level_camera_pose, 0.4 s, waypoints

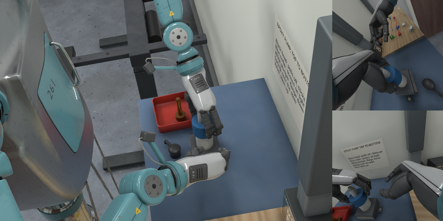R -3 783 616, 12 57 81, 99 0 -15, 16, tips 16 25 125, 15 68 125, 6 44 74. L -17 827 737, 0 100 -1, -49 1 87, 57, tips 15 -10 124, 21 -83 126, 4 -83 125. Camera 955, -9 72 69, 99 13 0
R499696404512557581599500485016t500500500i500500500m500500500 L496707434500600499451501587057t500500500i500500500m500500500

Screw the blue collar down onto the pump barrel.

R499696404513557581599500484016 L496707434500600500407500538058m500499500
